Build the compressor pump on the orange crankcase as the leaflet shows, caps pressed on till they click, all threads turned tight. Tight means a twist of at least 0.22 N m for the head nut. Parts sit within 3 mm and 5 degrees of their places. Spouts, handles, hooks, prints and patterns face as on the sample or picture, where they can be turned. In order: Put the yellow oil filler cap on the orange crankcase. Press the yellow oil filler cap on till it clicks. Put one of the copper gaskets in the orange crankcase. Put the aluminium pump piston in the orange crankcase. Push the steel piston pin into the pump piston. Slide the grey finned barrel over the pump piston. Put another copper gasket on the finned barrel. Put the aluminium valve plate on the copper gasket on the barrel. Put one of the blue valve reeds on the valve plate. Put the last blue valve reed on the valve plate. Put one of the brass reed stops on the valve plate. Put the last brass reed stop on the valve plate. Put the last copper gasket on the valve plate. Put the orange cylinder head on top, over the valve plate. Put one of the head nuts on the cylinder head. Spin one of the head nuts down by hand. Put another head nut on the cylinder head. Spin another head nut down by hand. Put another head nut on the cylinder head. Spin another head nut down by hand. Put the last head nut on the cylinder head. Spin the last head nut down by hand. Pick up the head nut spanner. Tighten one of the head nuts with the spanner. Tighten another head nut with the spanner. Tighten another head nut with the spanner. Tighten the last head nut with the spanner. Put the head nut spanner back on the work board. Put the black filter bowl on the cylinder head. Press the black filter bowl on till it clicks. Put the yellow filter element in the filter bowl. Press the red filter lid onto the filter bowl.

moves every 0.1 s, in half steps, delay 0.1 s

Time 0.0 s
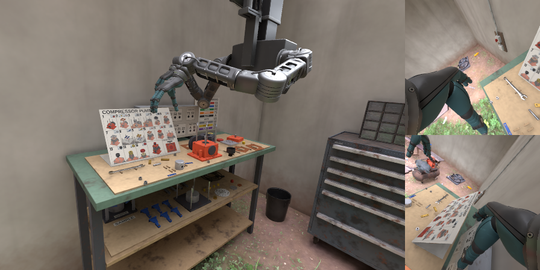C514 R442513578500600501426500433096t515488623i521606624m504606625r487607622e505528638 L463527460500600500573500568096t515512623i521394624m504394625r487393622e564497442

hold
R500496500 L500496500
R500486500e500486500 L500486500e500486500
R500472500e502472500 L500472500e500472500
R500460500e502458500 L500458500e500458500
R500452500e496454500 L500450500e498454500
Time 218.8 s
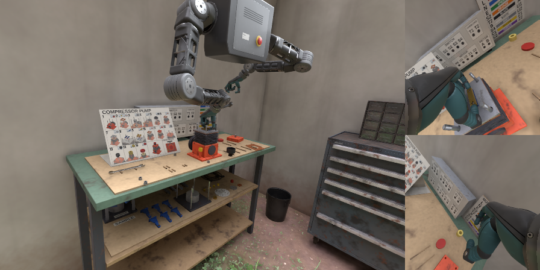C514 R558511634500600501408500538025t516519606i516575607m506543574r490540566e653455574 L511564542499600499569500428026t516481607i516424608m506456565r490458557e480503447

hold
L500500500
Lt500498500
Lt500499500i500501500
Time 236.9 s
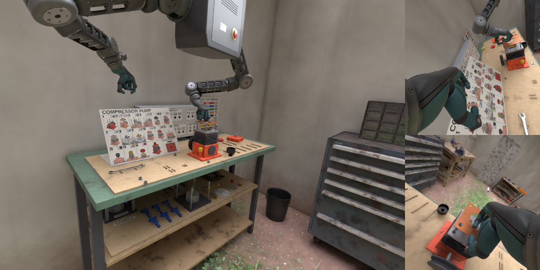C514 R505554549502600501570499429009t518529606i518562607m506543569r490541562e566486585 L410516494499600500471499404030t515484607i516422608m506456574r490460566e407455383

R500510500
R500512500
R500514500
R500512500
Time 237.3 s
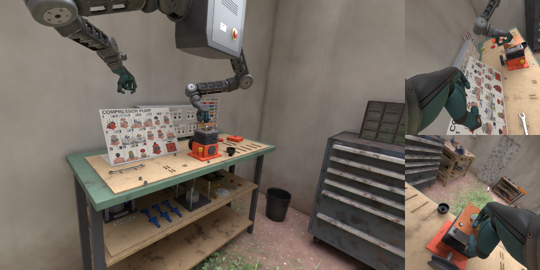C514 R505557549502600500570499428009t518529606i518562607m506543569r490541562e566487585 L410516494499600500471499404030t515484607i516422608m506456574r490460566e407455383

hold
hold
hold
R500510500
R500522500500500502500
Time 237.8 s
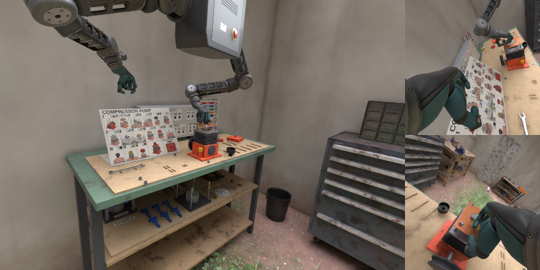C514 R505558549502600501570499428009t518529606i518562607m506543569r490541562e566487584 L410516494499600500471500404030t515484607i516422608m506456574r490460566e407455383

R500526500
R500520502
hold
hold
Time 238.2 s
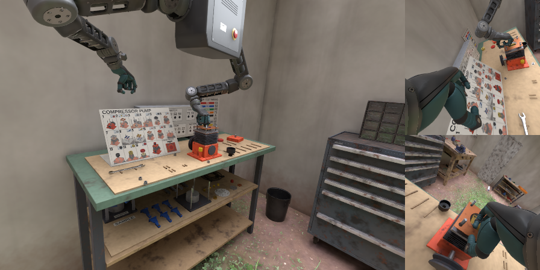C514 R505563549501600501570499428009t518529606i518562607m506543569r490541562e565488583 L410516494499600500471499404030t515484607i516422608m506456574r490460566e407455383

R500500500
hold
Rt500501500i501497499
Ri500499500
Rt500499500i500501500
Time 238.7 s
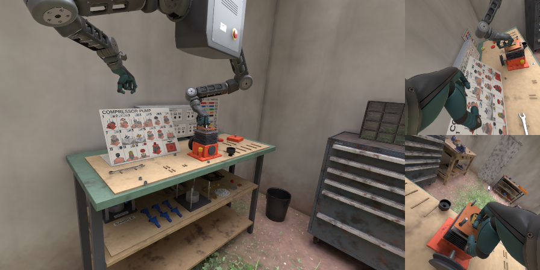C514 R505563549501600501570500428009t518529606i518562608m506543569r490541562e565488583 L410516494499600500471500404030t515484607i516422608m506456574r490460566e407455383

Rt499496500i499503500
R500500500t499494501i499505499
Rt499494500i499507499m500500502r500500502
Rt500498500i500505500m500500503r500499503
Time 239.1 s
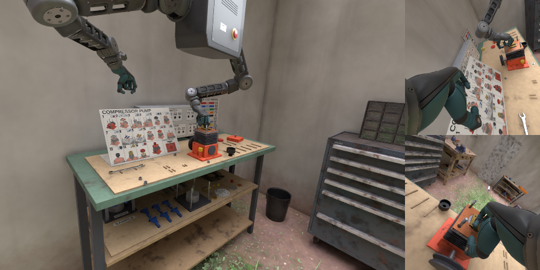C514 R505563549501600501570500428014t517525607i517566608m506543569r490541562e565488583 L410516494499600500471500404030t515484607i516422608m506456574r490460566e407455383

Ri500502500m500500504r500499503
R500498500r500500502
R500488500t500501500
R500476500r500500501
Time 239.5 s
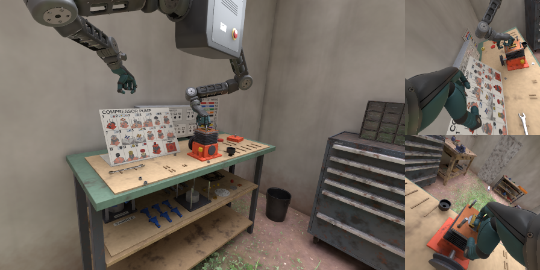C514 R505563549501600501570500428018t517523607i517570607m506543574r490540565e565488584 L410517494499600500471500404030t515484607i516422608m506456574r490460566e407455383

R500458500
R500446500e510490508
R500442502
R500448500
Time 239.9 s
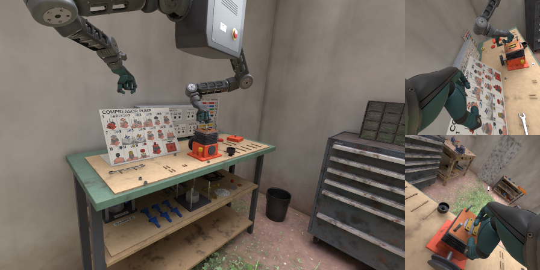C514 R505555549501600501570500429018t517524607i517570607m506543574r490540566e567486585 L410517494499600500471500404030t515484607i516422608m506456574r490460566e407456383

R498462500
R500478500e496488516
R500490500
hold
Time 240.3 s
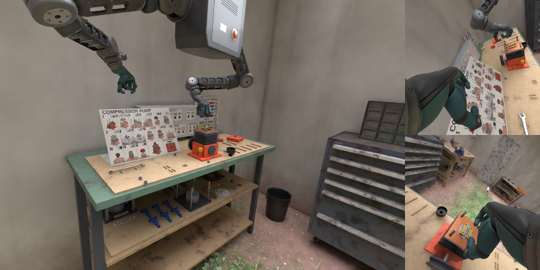C514 R505547549501600501570500428018t517524607i517570607m506543574r490540566e567484587 L410516494499600500471499404030t515484607i516422608m506456574r490460566e407456383

hold
hold
Ri500500501
Rt500496505i499508504m500501505r500500501
Rt501480513i499527508m499512524r499502515
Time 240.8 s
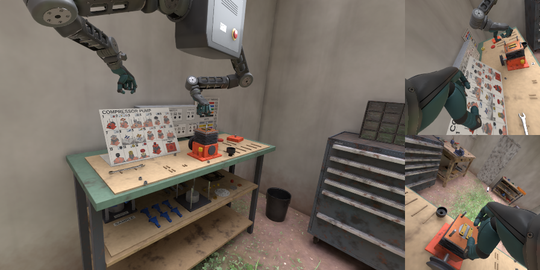C514 R505547549501600501570500428018t517524607i517570608m506543574r490540566e567483588 L410516494499600500471500404030t515484607i516422608m506456574r490460566e407456383

Rt500461512i502546503m497546540r497525542
Rt497449496i505545496m498577529r496562546
Rt497460487i505529493m499573508r497587520
Ri503515494r500566496
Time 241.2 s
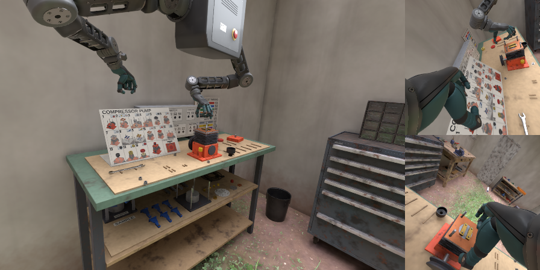C514 R505547549501600501570500428096t517486620i518615613m504586616r487564609e567483588 L410516494499600500471500404030t515484607i516422608m506456574r490460566e407456383

hold
Ri500503498r501509494
R502500502500502500500t501504504i500494505m500494505r500495505
R508498508500508500500t501512509i500488510m500488510r500489509
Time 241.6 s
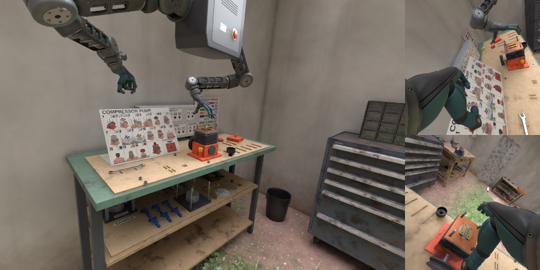C514 R505547549501600501570500428096t515464607i521629607m504629609r487630605e567483588 L410516494499600500471500404030t515484607i516422608m506456574r490460566e407456383

R516496518500516500500t500511509i500488509m500488509r500488509
R529494539500530500500t500509507i500494504m500495504r500495504
R539490553500544500500t500506504i500495504m500496503r500496503
R543490557500548498500t500501501i500499500m500499500r500497502
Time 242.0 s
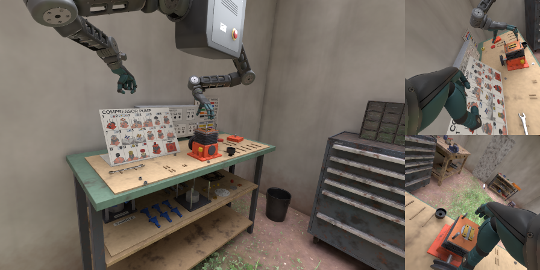C514 R509546554501600500558500418096t515477617i521617617m504618618r487618615e575472593 L410516494499600500471500404030t515484607i516422608m506456574r490460566e407456383

R539490553500544498500t500499498i500495502m500496501
R535492547502540500500t500497498i500498501m500499501
R531494545502538500500t500502501i500501500m500501500e532416511
R527496541500536500500t500507503i500498501m500499501e545460473
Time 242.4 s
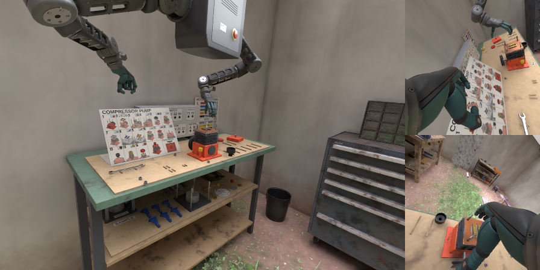C514 R517544565502600501530500405096t515477617i521614619m504615620r487616616e582452598 L410516494499600500471500404030t515484607i516422608m506456574r490460566e407455383

R527498539500534500500t500501501i500500501m500499501e562496438
R537504549502540500500t500503501i500498501m500498501e575520402
R544512561502550500500t500497499i500501500m500501500e571540376
R550524567500558500500t500499500m500501500e555550369
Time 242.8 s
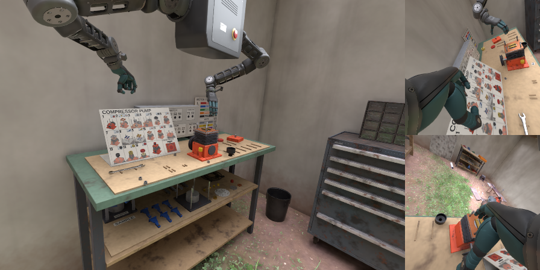C514 R522543572501600500508500400096t515480619i521614620m504614621r487616616e592452587 L410516494499600500471500404030t515484607i516422608m506456574r490460566e407455383

R550532567500558500500t500499499e533558379
R550536567502558500500e511564390
R550538565502558500500e497568400
R548538565502558500500e480570413
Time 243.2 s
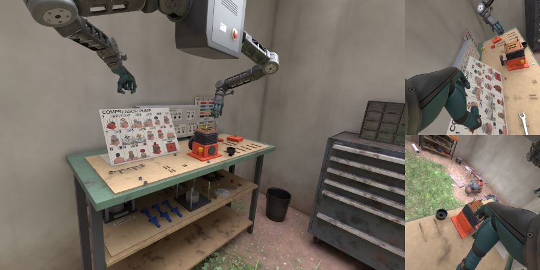C514 R533549586501600500467500406096t515480618i521615619m504615621r487615616e600463562 L410517494499600500471500404030t515484607i516422608m506456574r490460566e407456383

R546540567502558498500e470570429
R548540565502558498500e469556451
R548540565502556500500e475538473
R550538565502556500500
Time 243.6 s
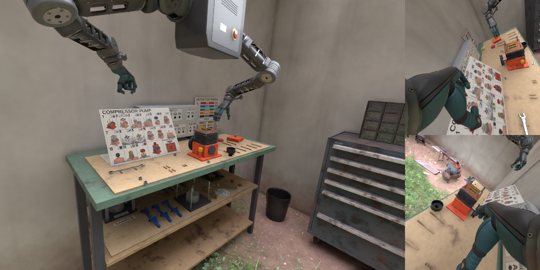C514 R543557599501600499432501427096t515480618i521615619m504615621r487615616e595477547 L410516494499600500471499404030t515484607i516422608m506456574r490460566e407456383

R548538567502558498500
R548540567502558498500
R548542567502558500500
R550544567502558500500
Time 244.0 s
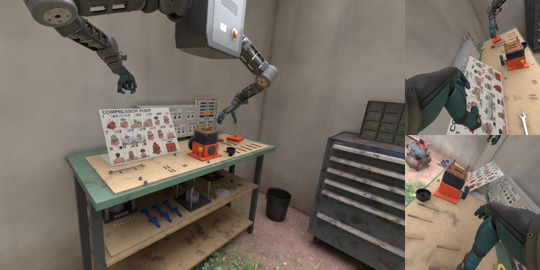C514 R553565612501600499408501460096t515480618i521615619m504615621r487615616e590482546 L410517494499600500471500404030t515484607i516422608m506456574r490460566e407456383

R550544565500558500500
R548544567502558498500
R548544567502558498500
R548546565502558498500
